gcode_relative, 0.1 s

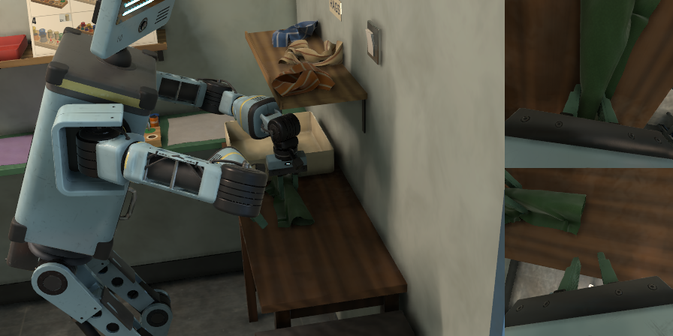R 400 -96 66, 44 19 -88, 39 -92 0, 33. L 514 107 22, 1 0 -100, -100 0 -1, 28. Base. Camera 254 -1623 994, 8 89 -45, 99 -13 -8

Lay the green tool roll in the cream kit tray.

T2 G91 G1 X0.0 Y0.0 Z0.7 A0.0 B0.0 C0.0 S22.0
